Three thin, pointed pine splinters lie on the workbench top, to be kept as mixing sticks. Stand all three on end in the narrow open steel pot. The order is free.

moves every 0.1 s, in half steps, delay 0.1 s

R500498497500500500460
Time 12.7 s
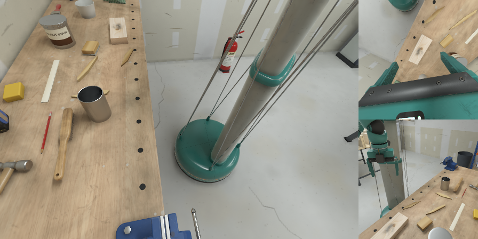C554 R438540488500600500443500418110e490483503

R496510493500504500460
R485530486500512500460
R478554477497522500500
R470574468496530501462
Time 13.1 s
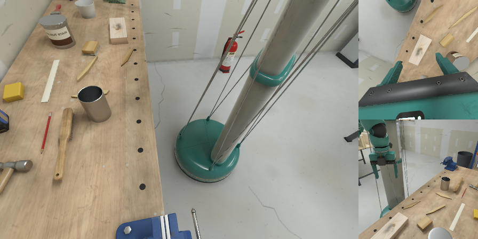C554 R436545487501600499439500421076e489484502

R470592462497538503500
R478600456497542503500e481572472
R488606452496544501500
R494608450496544501500
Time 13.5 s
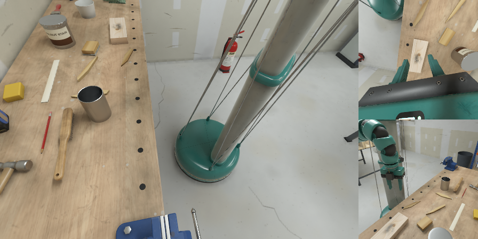C554 R431565479500600496419498441049e484493496

R503602455497542500500
R512594456496538501500e499532474
R514580461496534501500e498506473
R518570469497530500500e494496468
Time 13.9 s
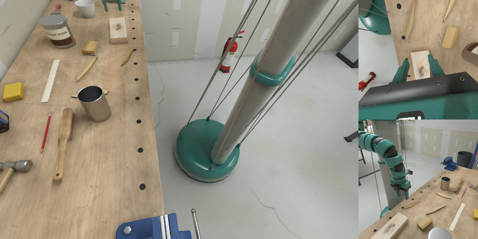C554 R431584470500600494407498464049e482504490

R522570471497530500500e496500464
R530584464497536500500e497522460
R534588463497538500500e500532460
R537582466494536500500e497532463
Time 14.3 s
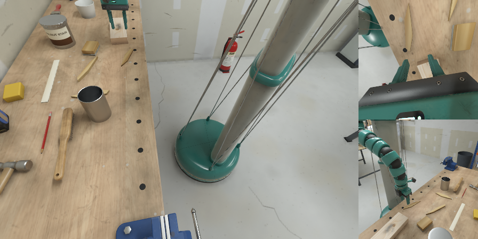C554 R436604462499600491400498491049e481506482

R535570476496530498500
R530556482499524498500
R522540486499518498500
R516526491498512501500
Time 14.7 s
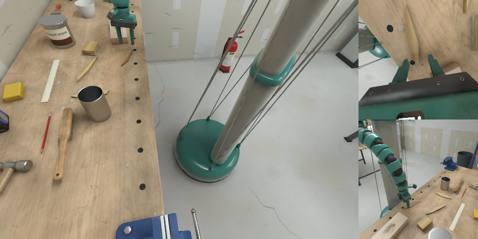C554 R443618458499599489401500512049e480512475

R510512494500506500500
R505504496500502500500
hold
hold
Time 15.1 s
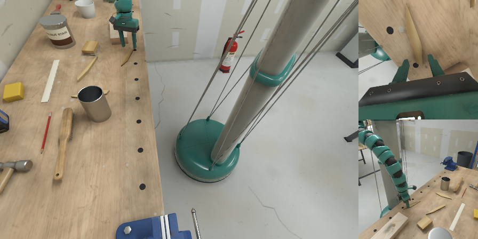C554 R445621457499599488401501516049e481514474

hold
hold
hold
R500496497
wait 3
R502502499
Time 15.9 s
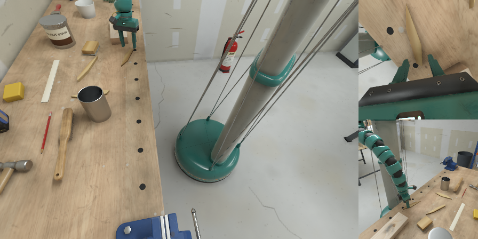C554 R445621457498599488401500516049e481514474

R502506499
R500508497
R500510497
R500510497
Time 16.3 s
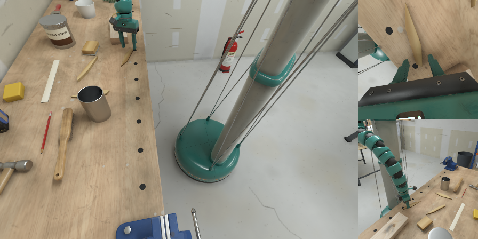C554 R444622457498599488401500516049e480515474

R502510499
R502510499
R502512499
R503512497
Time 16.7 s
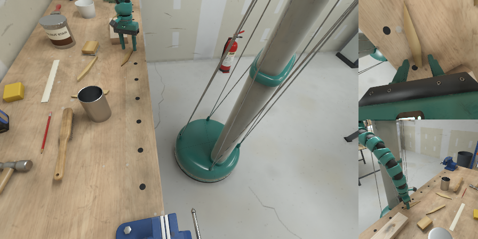C554 R444625457498599488401500516049e479517474

R503510497
R502510499
R502510499
R502508499
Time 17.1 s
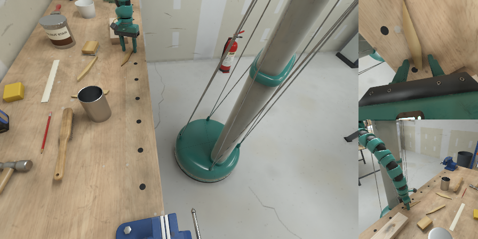C554 R444627456498599488401500516049e478519474

R503506500
R502498499
hold
hold
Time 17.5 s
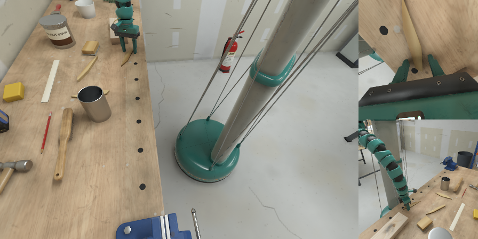C554 R444628456498599488401500516049e478520474

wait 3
R502498499500500500460
R500498500501500502460
R501496502501500502460
hold
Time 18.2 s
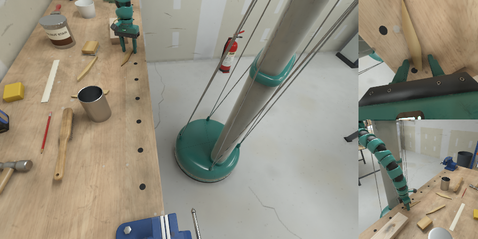C554 R444628457498599488401500516049e478519473

R502498499500500500461
hold
hold
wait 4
R496480493497492500500
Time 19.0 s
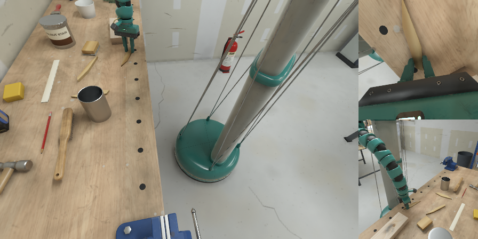C554 R444628457498599488401500516023e478519473

R491460484496482501500
R486446475491468502500
R484442466487456506500
R486444459484448506500
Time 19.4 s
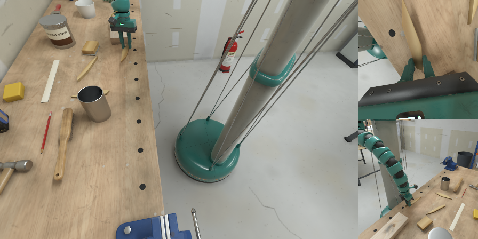C554 R442619453499599484400499499023e480516475

R485442452481442508500
R484444448481442511500
R487446445482442513500
R486448438480442514500
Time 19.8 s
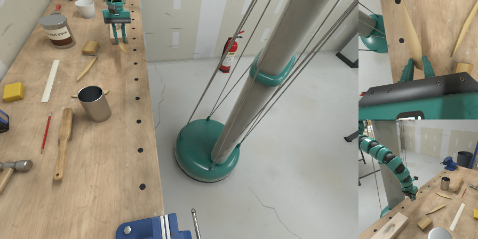C554 R439607443501596472409489459023e482516480

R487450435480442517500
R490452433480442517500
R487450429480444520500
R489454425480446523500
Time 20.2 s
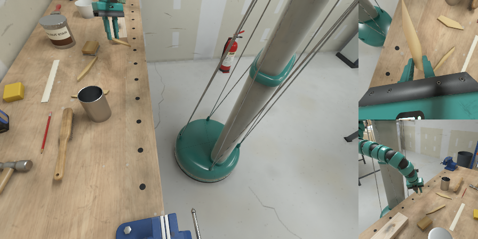C554 R436596430504591460436471428023e481520479

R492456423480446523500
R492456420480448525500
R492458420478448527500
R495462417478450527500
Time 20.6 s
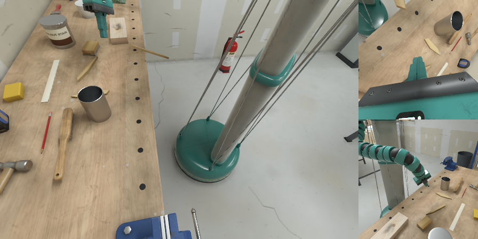C554 R433586414506586449475452416000e479524472

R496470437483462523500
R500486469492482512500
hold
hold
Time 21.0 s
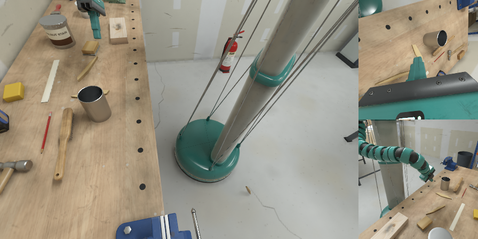C554 R432582403508581442500442419000e477527465

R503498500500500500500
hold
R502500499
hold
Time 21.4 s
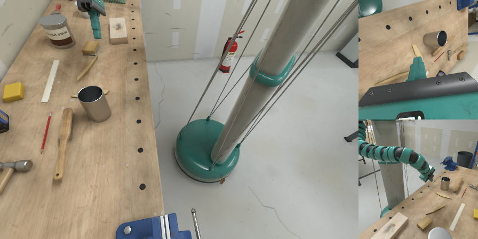C554 R433582404508581442500442419000e477527465

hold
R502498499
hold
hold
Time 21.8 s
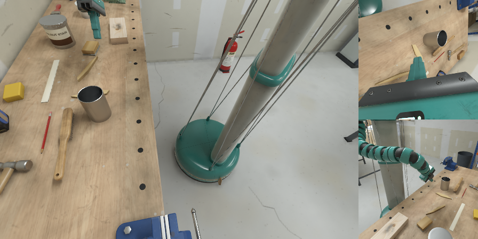C554 R433582404508581442500442419000e477527465

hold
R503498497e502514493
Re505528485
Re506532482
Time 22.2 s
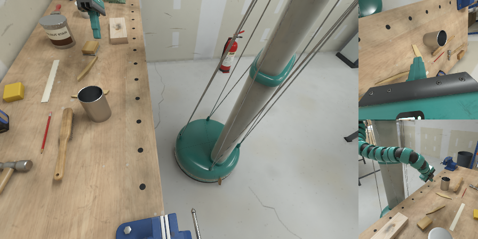C554 R432581403508581442500442419000e477528465

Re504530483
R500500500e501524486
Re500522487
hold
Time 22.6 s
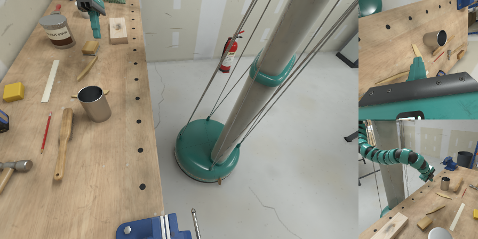C554 R432582404508581442500442419000e478535461

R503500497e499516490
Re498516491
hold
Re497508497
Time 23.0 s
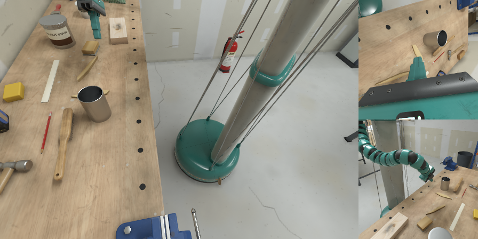C554 R433582404508581442500442419000e478538459

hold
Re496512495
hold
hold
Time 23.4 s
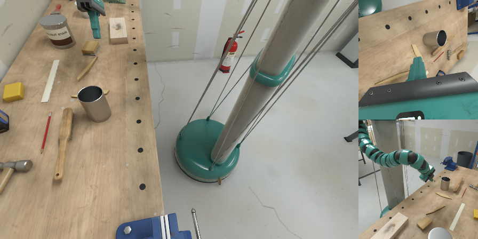C554 R432582403508581442500442419000e478540458

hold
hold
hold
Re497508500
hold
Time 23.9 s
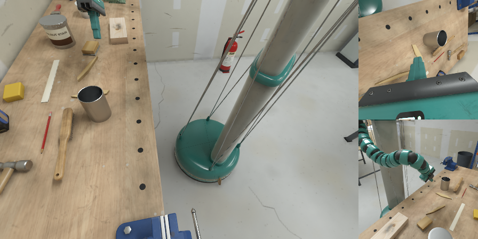C554 R432582403508581442500442419000e478541458

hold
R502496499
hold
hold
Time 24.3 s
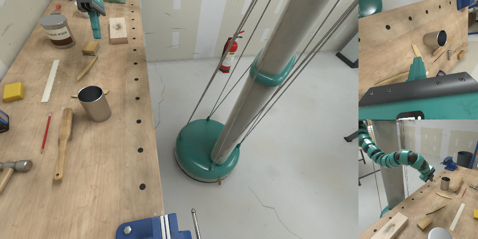C554 R433582403508581442500442419000e478542458

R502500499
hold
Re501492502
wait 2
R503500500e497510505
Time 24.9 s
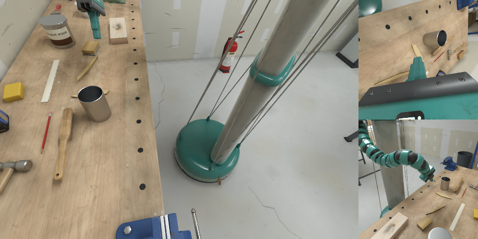C554 R432582403508581442500442419000e478541458

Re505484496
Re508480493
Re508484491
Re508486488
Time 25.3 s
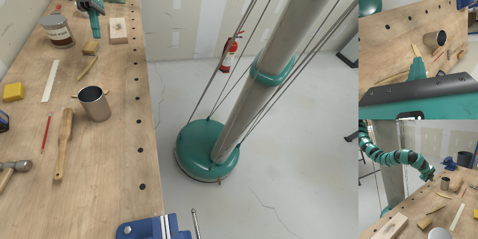C554 R432581403508581442500442419000e478539458

Re514460483
hold
Re526428478
R497436497495502510540e526430478
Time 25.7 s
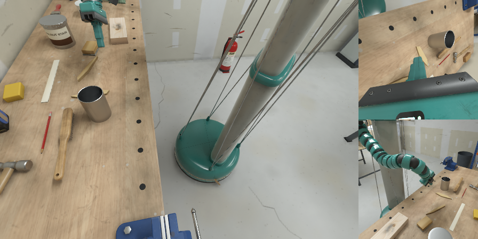C554 R433590404512582444498444417000e477543457

R505458496497502508540e527454482
R516486497502502506540
R530518501507500502540
R538530504508498501540
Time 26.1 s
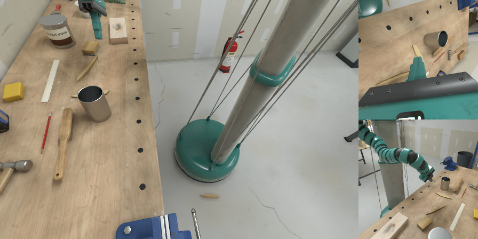C554 R433582404508581442500442418000e482535454

R543530508508498501540
R544526505507500502540
R535522504507500502520
R521512503
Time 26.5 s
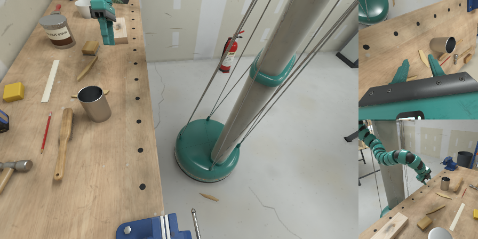C554 R441588405507585448501447415050e488542458

R517510501
R517510501503500500500
R525512502506498500500
R531516502506498500500
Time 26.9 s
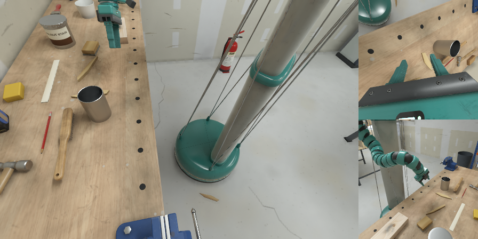C554 R446592406506587450501450413060e491545461

R538522507506500500500
R546526508507500502500
R557530509510500502500
R567540511513498502500
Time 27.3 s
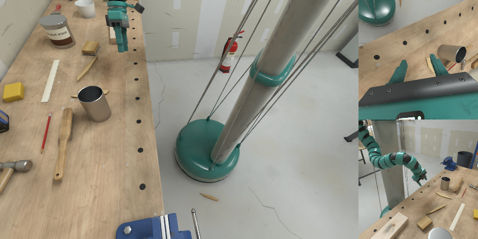C554 R454596407505589454502454411060e496549466

R576544512513498502500
R580548510514498501500
R584552512515498503500
R585558514517498501500e544540515
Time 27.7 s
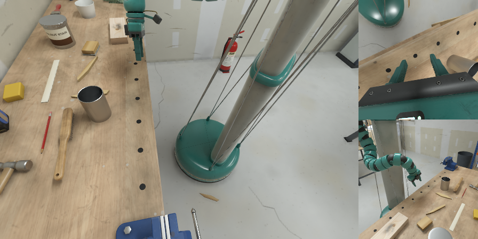C554 R469606409504593464504463407060e504554472

R580558513517498501500e543542508
R567556511515500503500e538532502
R552552508515500503500
R539544506513498502500
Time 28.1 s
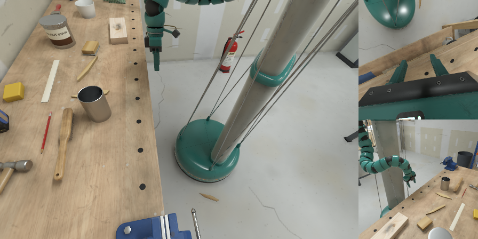C554 R484617412502596474506474404060e513562474

R525532505508498501500
R515522503506500500500
R508512501
hold
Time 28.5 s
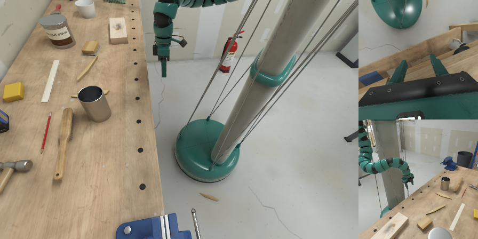C554 R492626413501598482506482402060e517565473

R502500499502500499500
hold
R500500497500500500490
R508498482500502497500
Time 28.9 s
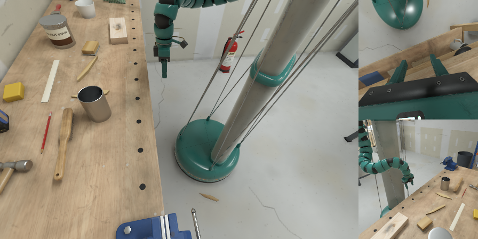C554 R493626414501598483506483402060e517565473

R520498462500504494500
R533498437501506492500e494504447
R545498420500506487500e491496434
R556498405500508484500e495498420
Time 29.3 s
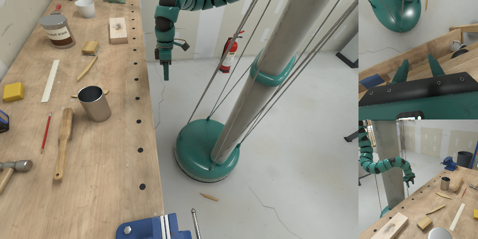C554 R496626406505598483503483402050e517566467

R564498400501510483500e503506411
R572500399503510485500e508502411
R576502401501510486500e515502416
R578504407500510484500e522510418
